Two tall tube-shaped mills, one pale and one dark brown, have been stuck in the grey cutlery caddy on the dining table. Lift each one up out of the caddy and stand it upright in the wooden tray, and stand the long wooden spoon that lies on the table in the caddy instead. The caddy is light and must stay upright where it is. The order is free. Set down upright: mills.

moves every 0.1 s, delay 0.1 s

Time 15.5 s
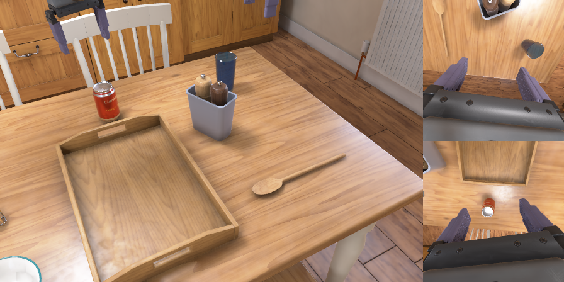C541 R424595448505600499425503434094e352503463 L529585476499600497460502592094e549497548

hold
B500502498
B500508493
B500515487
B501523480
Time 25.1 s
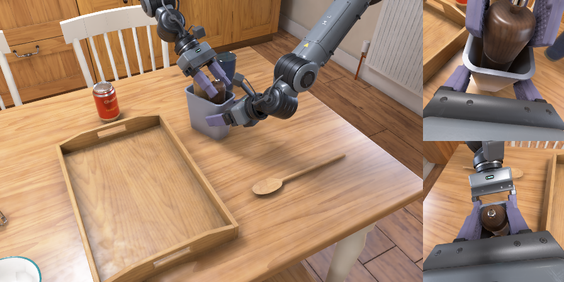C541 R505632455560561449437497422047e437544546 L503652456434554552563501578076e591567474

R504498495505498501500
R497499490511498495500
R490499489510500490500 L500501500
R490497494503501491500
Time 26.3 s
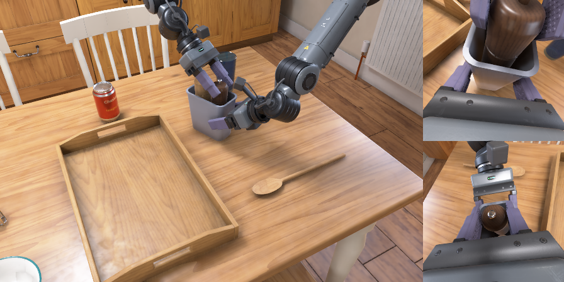C541 R506631453562565455439504421047e438543543 L504654454435555552561498579075e590568475

R496498504493501499500 L499503502
R504497510489501505500 L501504502
R510496511490500509500 L503504500
R509497505496499507500
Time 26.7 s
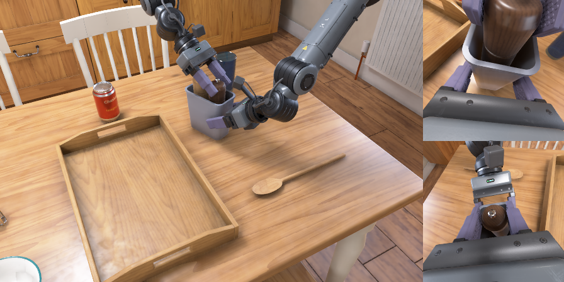C541 R505631455560561449437497422047e436544546 L503654455434554552563501578075e590569475

R503498495505499501500
R499498491509499497500
L500502500
L499502501
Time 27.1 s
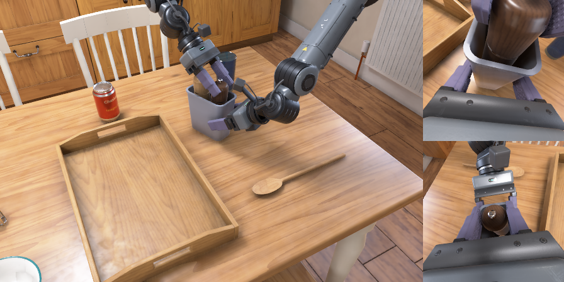C541 R506631453559566453438500421047e438542544 L504655454435555553562498579075e589569476

L499503501
L500504500
hold
hold
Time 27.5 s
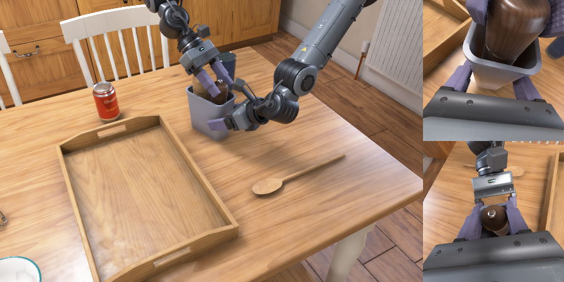C541 R506631453559566453438500422047e438543544 L503655454435554552562499578075e588569476

R496498498501500497500
R490498494504500492500
R489498498502500492500
R494498507493501498500
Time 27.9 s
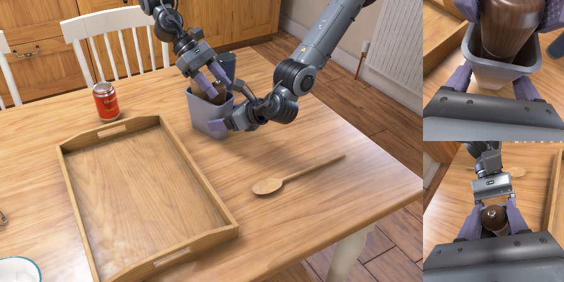C541 R505630452565563456439508421047e439544543 L503655455435555552562499578074e588570477

R502498513489501505500 L502503500
R509500514490500510500 L503504500
R509501505497500509500
R503500494507500502500
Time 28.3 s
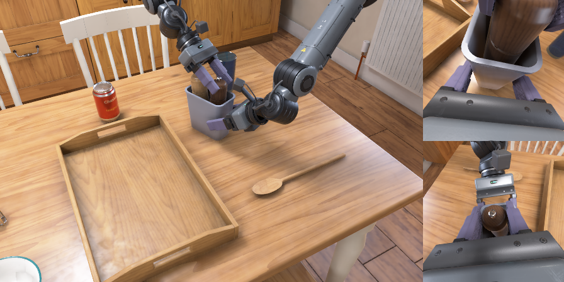C541 R506630456559561447438492422047e435545548 L503655455434554552563501578074e588570476

R499499490509500498500
R498499494505500499500
L499503502
hold
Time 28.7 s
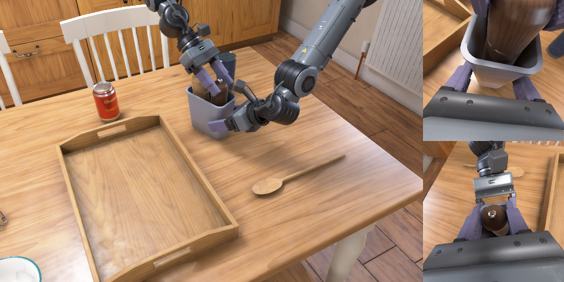C541 R506630453559566453438500421047e438542544 L504656454434555552562499579074e588570477

hold
R496499498501500496500
R490498495504501491500
R489497499501501491500
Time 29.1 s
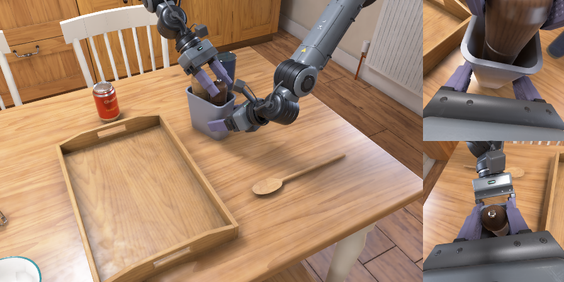C541 R505630452562564454438504421047e438543544 L503656454435555552562499578074e587570477

R495497508493501497500
R504497513489500504500
R511499512490500510500 L502502501
R511500503498500509500
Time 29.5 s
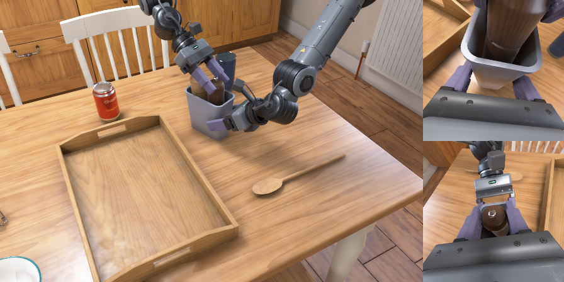C541 R505629455562559448438496422047e435546549 L503656454434555552563501578074e587570477

R504499492508500502500
R499499488510500499500 L499503501
R500499493505500499500
hold
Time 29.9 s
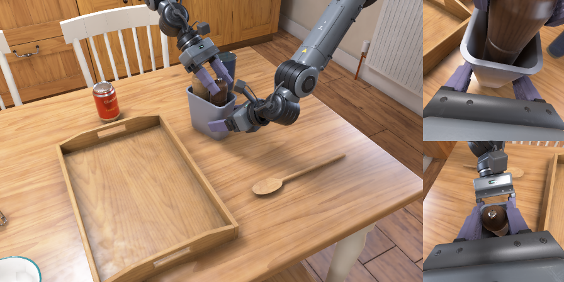C541 R506629453559566453438500421047e437543545 L504656454434554552562500579074e588570477

hold
R496499498501500496500
R490498495504500490500
R489497499501500490500
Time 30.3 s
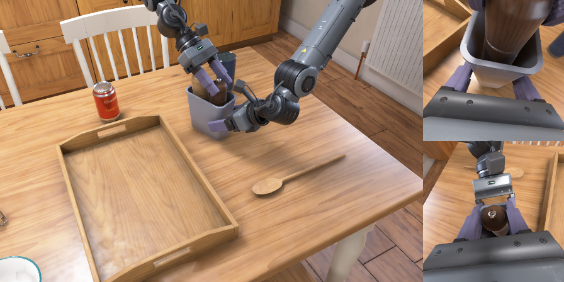C541 R505629452562564454438503421047e438543544 L503656454434555552562500578074e588570477

R496497508493501497500
R505496513489501505500
R511498512491500510500
R511499502498500508500 L502502501501499500490
